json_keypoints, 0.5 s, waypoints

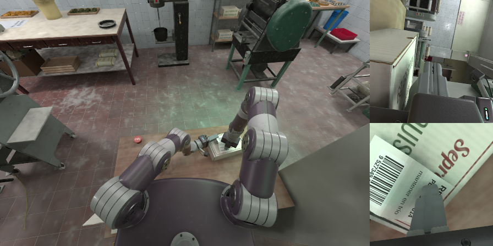R 406 -272 97, -2 -1 -100, -50 -87 2, 0. L 480 -213 109, 43 -90 1, -1 0 100, 0. Base. Head 0 54. Camera 17 -2 916, 58 0 -81, 0 -100 0
{"right": {"points": [408.5, -270.9, 216.8, 411.0, -263.6, 96.6, 401.1, -280.9, 97.0]}, "left": {"points": [428.0, -104.2, 108.7, 479.5, -212.5, 119.5, 479.7, -212.6, 99.5]}, "base": [0.0, 0.0, 0.000], "head": [0.001, 0.949]}

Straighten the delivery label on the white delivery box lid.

{"right": {"points": [407.9, -269.4, 202.8, 410.9, -261.7, 82.7, 401.0, -279.1, 83.0]}, "left": {"points": [422.9, -105.1, 108.0, 474.4, -213.5, 118.7, 474.6, -213.5, 98.7]}, "head": [-0.002, 0.949]}
